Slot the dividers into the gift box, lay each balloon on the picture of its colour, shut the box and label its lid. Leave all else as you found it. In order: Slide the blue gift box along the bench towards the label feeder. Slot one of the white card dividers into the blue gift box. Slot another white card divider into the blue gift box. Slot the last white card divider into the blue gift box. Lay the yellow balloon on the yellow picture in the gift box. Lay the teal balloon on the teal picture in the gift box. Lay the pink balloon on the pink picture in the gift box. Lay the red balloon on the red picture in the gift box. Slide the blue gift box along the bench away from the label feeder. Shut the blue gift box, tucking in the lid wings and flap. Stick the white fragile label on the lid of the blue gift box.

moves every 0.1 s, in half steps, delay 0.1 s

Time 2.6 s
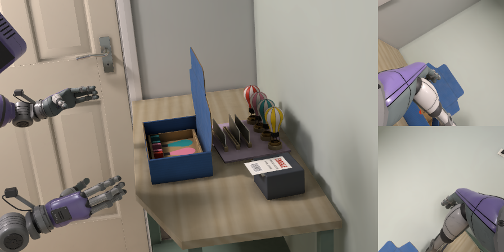C523 R435656546561491579575475439096t515488623i521606624m504606625r487607622e318658503 L401649678572485432434515426096t515512623i521394624m504394625r487393622e297632654

hold
Lm500502500
Li498500500m500519499r500511501
Li496500500m500544485r500542494
Li495500500m502554462r502563467
Lm502539457r503549448
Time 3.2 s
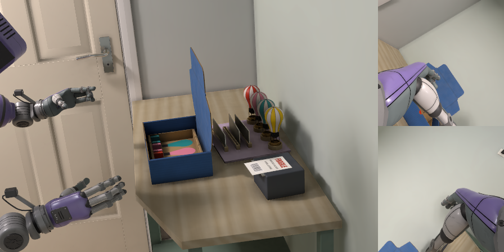C523 R435656546561491579575475439096t515488623i521606624m504606625r487607622e318658503 L401649678572485432434515426085t515512623i518395624m504430616r487425619e297632654

Li498500500m502516470r502521457
Lr501502478
Lm500501494r500500492
Lm500500496
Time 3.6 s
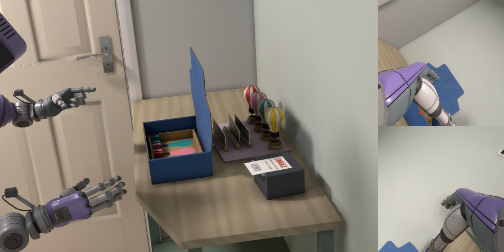C523 R435656546561491579575475439096t515488623i521606624m504606625r487607622e318658503 L401649678572485432434515426072t515512623i515395624m506456578r490460568e297632654

Rm500498500 Lr500500499
Ri498500500m500481499r500489501
Ri496500500m500456485r500458494
Ri495500500m502446462r502437467
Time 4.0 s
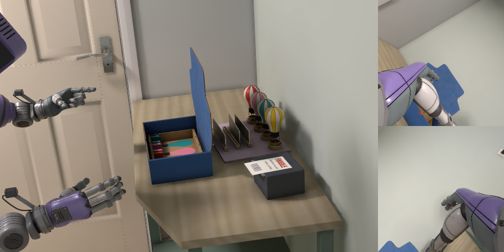C523 R435656546561491579575475439091t515488623i519605624m504582622r487588622e318658503 L401649678572485432434515426072t515512623i515394624m506456575r490460566e297632654

Rm502461457r503451448
Ri498500500m502484470r502480459
Rr501497481
Rm500499494r500499493
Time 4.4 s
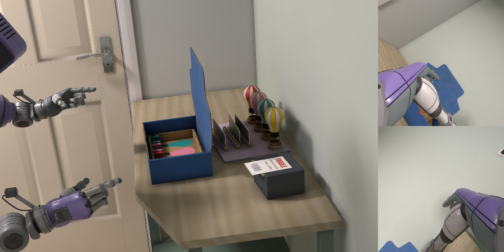C523 R435656546561491579575475439071t515488623i516605624m506544579r490540573e318658503 L401649678572485432434515426072t515512623i515394624m506456575r490460566e297632654

Rm500500496r500500495
Rr500501496 L502500502
L507502505504496501500
L516504511509492503500
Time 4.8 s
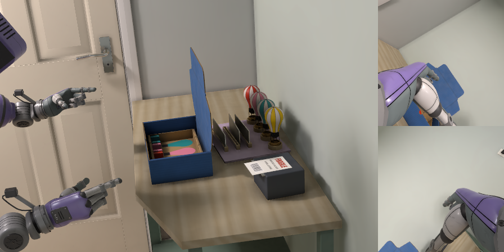C523 R435656546561491579575475439072t515488623i515606624m506544575r490540566e318658503 L401649678572485433434515426072t515512623i515394624m506456575r490460566e297632654

L528504519515486503500e510506508
L540506530519482507500e513506514
L549510536526478510500e520510519
L557512545531472513500e524514518
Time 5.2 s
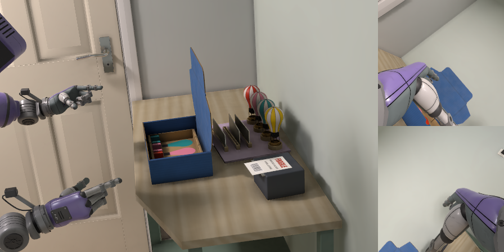C523 R435656546561491579575475439072t515488623i515606624m506544575r490540566e318657503 L408651683580496440442522422072t515512623i515394624m506456575r490460566e299633656

L560512550535470516500e526516518
L563512556538468522500e530516521
L565514560541466527500e535516524
L564512562542466533500e537516526
